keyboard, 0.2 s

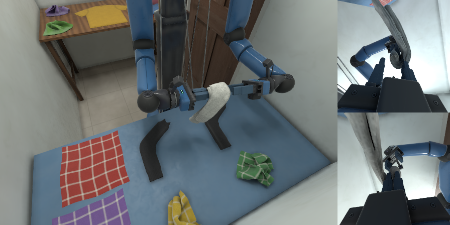R 158 430 420, 97 4 25, -25 6 97, 6. L 248 436 443, -98 -3 -21, 18 -59 -78, 42. Base. Camera 1444, 2 79 61, 100 -2 0

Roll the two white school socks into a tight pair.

R> d1 w1 k8 q1 l1 x2 L> f3 i8 j3 z2
